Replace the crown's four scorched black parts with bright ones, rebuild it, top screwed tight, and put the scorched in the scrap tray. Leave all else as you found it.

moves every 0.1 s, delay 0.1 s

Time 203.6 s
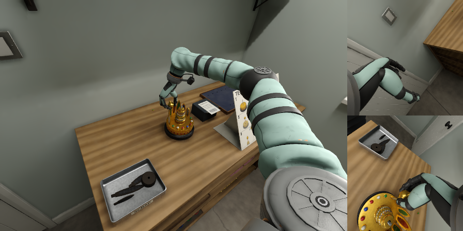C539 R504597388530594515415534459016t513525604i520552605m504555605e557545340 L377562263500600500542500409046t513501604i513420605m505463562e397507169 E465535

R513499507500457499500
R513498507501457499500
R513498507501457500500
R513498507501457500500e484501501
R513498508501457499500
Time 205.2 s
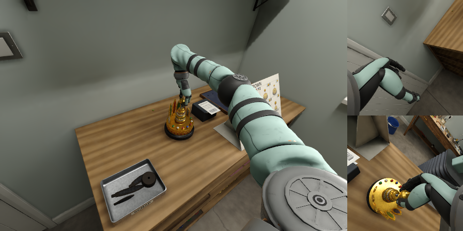C539 R516598398485594531541534415016t513525604i520551605m504555605e546549341 L377562263500600500542500409046t513501604i513420605m505463562e397507169 E465535

R501498497
hold
hold
hold
R501504498
R502510498
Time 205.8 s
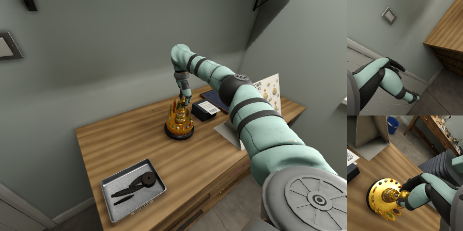C539 R516597398485594531541534415016t513525604i520551605m504555605e546549341 L377562263500600500542500409046t513501604i513420605m505463562e397507169 E465535

R502511498
R500508499
R501504499
hold
hold
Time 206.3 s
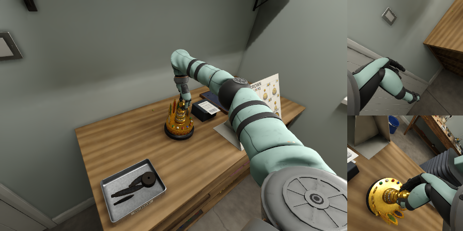C539 R517602398485594531541534415015t513525604i520551605m504555605e547552341 L377562263500600500542500409046t513501604i513420605m505463562e397507169 E465535

R499500499500498500500t500515495i498493497m500490496
R499500500500495500500t500505499i499497499m500497499
R499500499500489500500t500499500i500501500m500501500
R499499499500482500500t500499500m500501500
R500498500500471500500t500499500i500502500m500502500
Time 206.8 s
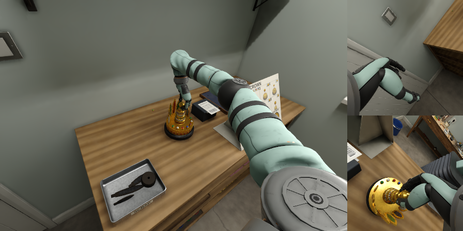C539 R516603398482594529551534421019t513523604i520552605m504556605e547553341 L376562263500600500542500409046t513501604i513420605m505463562e397507169 E465535

R501497500500462501500t500498500i500502500m500502500
R502498500500458501500t499494500i500507500m500505500e511503500
R502497500500460500500t500494500i500509500m501505500
R501498499500476500500
R501498499500492500500i500503500m501501500
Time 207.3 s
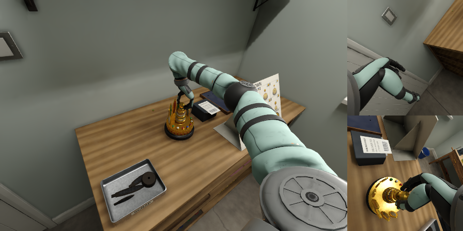C539 R516603398468594511588534468029t513519604i520559605m504561605e552554340 L377562263500600500542500409046t513501604i513420605m505463562e397507169 E465535

Rt500499501
hold
Rt500503500i500498500m500497500
R500499499501502500500t500505500i500496500m500495500
R500499499501503500500t500505500i500496500m500495500
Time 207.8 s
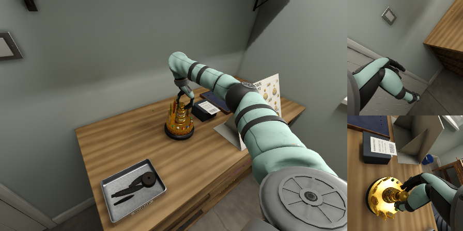C539 R516603398467594509590534474032t513517605i520562605m505562605e553555340 L377562263500600500542500409046t513501604i513420605m505463562e397507169 E465535

R501498499500503500500t500504500i500496500m500495500
R501498499500503500500t500504500i500496500m500495500
R500498498500506500500t500499500i500496500m500500499
R500498498500512500500i500496501
R500498498500528500500i500496500m500501499
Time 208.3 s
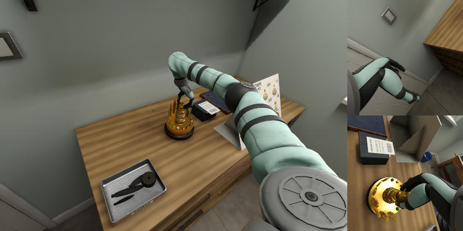C539 R516603398468594512588534468023t513521605i520556605m505557606e552554340 L377562263500600500542500409046t513501604i513420605m505463562e397507169 E465535

R499499497500545501500i500495500
R498499496500553500500t500502499i500498499
R498498497500554500500t501513497i499494498m500495499
R498498498500554500500t502523493i498489496m500490497
R498498498500554500500t503528489i497485494m499487495
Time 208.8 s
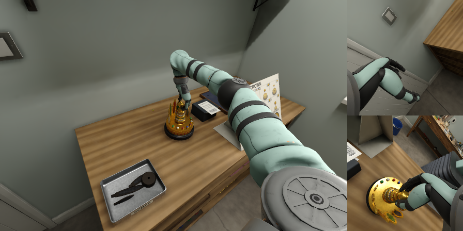C539 R516603398490594533528534410019t513523604i521553605m505557605e545552341 L377562263500600500542500409046t513501604i513420605m505463562e397507169 E465535

R498498498500554500500i497485494
R498498499500554500500i497484494m499487495
R498498500500554500500t502525490
R498499500500554501500
R499499501500554501500
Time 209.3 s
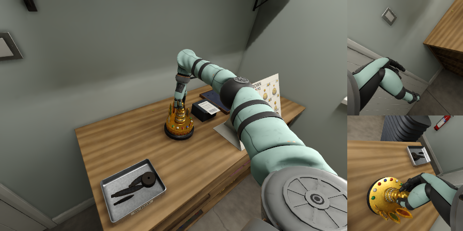C539 R516603398521594527444535425016t513525604i521552605m504556605e549551341 L376562263500600500542500409046t513501604i513420605m505463562e397507169 E465535

R499499502500554500500
R500499502500553500500
R501499502500553501500
R501499502501554501500e520486495
R502499502501554500500
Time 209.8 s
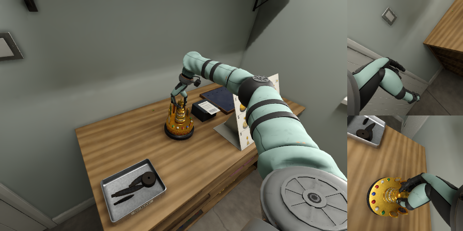C539 R516603398535594496407535511015t513525604i521550605m504556605e561549339 L376562263500600500542500409046t513501604i513420605m505463562e397507169 E465535

R503499502500554500500
R503499502500554501500
R504499501500554500500
R504499500500554500500
R504499500500554500500
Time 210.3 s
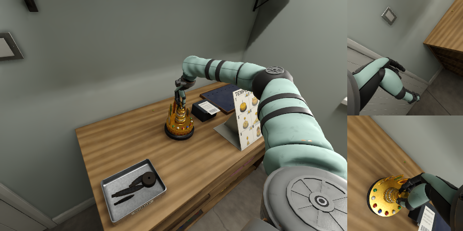C539 R516603398514594468463535586015t513525604i521549605m504555605e567541337 L376562263500600500542500409046t513501604i513420605m505463562e397507169 E465535

R505499499500554500500e489488502
R505499498500554499500
R505499498500554499500
R504499497500554499500
R504499496500555499500
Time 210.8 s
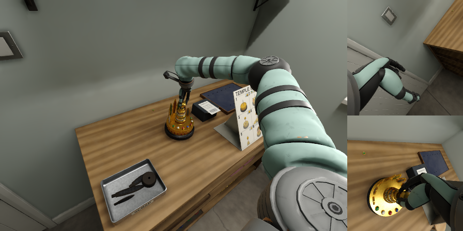C539 R516603398479594472555535576015t513525604i521549605m504555605e562535337 L377562263500600500542500409046t513501604i513420605m505463562e397507168 E465535

R503500495500555500500e473494503 Le500499501
R502499495500550500500
R501498496499531499500t501526489i496486494m500485493
R501498496
hold
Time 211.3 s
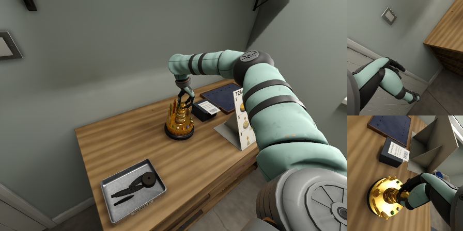C539 R516603398466594499594534504013t514526604i521548604m504555605e551533338 L377562263500600500542500409046t513501604i513420605m505463562e397507168 E465535

hold
R501498498500500500500
hold
hold
Rt499526489i497488496
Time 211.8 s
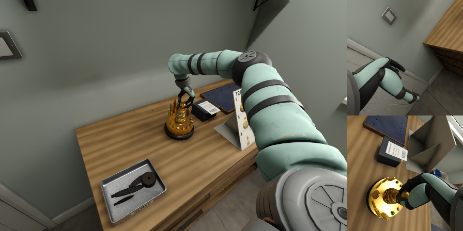C539 R517603398466594500594534503012t514526604i520548604m504554604e550533338 L377562263500600500542500409046t513501604i513420605m505463562e397507168 E465535

hold
hold
R501499499500500500500
hold
hold
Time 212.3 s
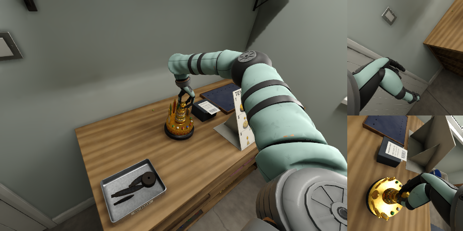C539 R517603399466594500594534503011t512527604i519546605m504554604e550533339 L377562263500600500542500409046t513501604i513420605m505463562e397507169 E465535

hold
R499499498500498501500t502522491i499492496m501486494
R498500497500494501500t501509497i499497499m501494498
R498500497499489500500t500499500i500501500m499500500
R498500498499482500500m499501500
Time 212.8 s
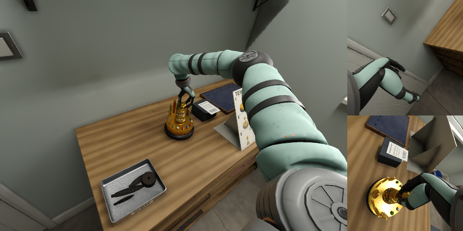C539 R516603398466594498594534507011t511527603i520546604m504556605e551533338 L377562263500600500542500409046t513501604i513420605m505463562e397507169 E465535

R498499500500467500500t500498500i500502500m499501500
R499498501500453500500t500497500i500503500m500502500
R500498501500447501500t500495500i500506500m500504499
R500498500500447501500t501492501i500513501m501508500
R499498500501447501500i500512501m502506501
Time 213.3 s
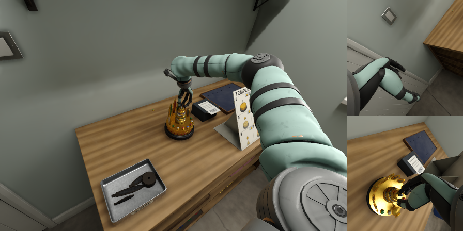C539 R516603398476594476568534565018t511523603i519549604m503558605e559535338 L377562263500600500542500409046t513501604i513420605m505463562e397507169 E465535

R499498500501446501500t502495501m502502501e514505498
R499498500500446501500i500504500m501499500
R498498499500446500500t501499500
R498499498500447500500
R499499498500447501500
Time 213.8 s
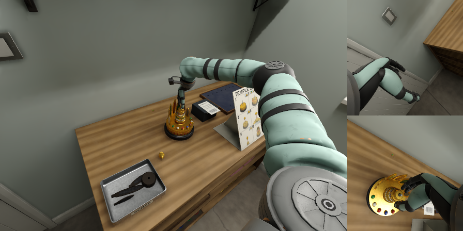C539 R516603398512594468470534589033t513517605i519562605m505563605e566540337 L376562263500600500542500409046t513501604i513420605m505463562e397507169 E465535

R499498498500446501500
R499498497500446500500
R499499497500446500500
R500499497500446500500
R500499496500446500500e478509505
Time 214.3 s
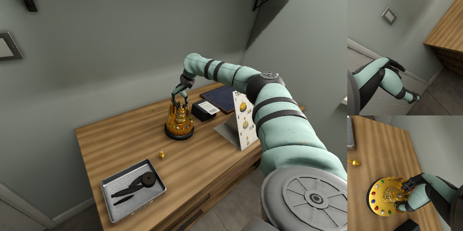C539 R516603398533594490411534529033t513517604i519562605m505563605e563547338 L376562263500600500542500409046t513501604i513420605m505463562e397507169 E465535

R501499496500447500500e475507505
R501498496500447500500e473507504
R502498497500446499500
R502498497501446499500
R502498497501446500500
